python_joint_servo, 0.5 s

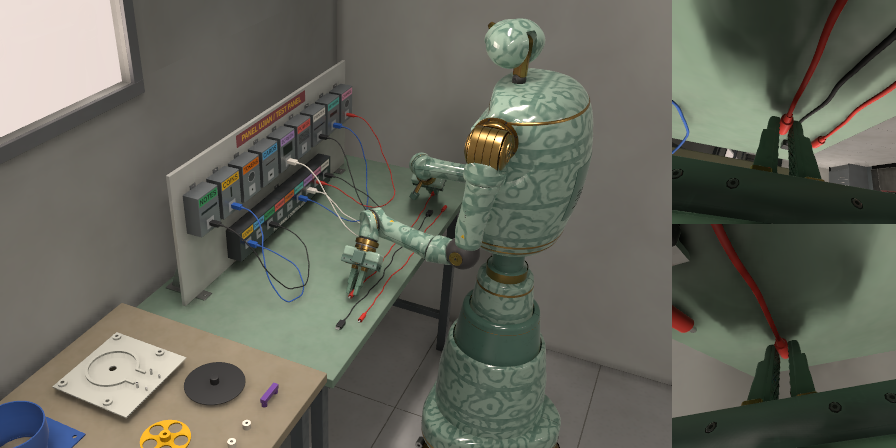R joints 5 5 -13 95 12 -129 144, 361 -335 29, -1 -65 -76, 100 0 -1, 11. L joints 4 3 -9 95 7 -124 137, 362 345 29, 0 64 -77, -100 0 0, 11. Torso joints 421. Base. Camera -362 1931 1290, 38 -77 -51, -90 -44 0
right.servo_j([0.093, 0.096, -0.227, 1.651, 0.210, -2.255, 2.505])
right.gripper.move(0.011)
left.servo_j([0.076, 0.059, -0.155, 1.662, 0.117, -2.168, 2.395])
left.gripper.move(0.011)
torso.move(0.421)
base.move(0.000, 0.000, 0.000)

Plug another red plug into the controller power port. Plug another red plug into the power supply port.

right.servo_j([0.108, -0.007, -0.140, 1.869, 0.227, -2.498, 2.426])
right.gripper.move(0.000)
left.servo_j([0.098, -0.034, -0.081, 1.882, 0.138, -2.400, 2.308])
left.gripper.move(0.000)
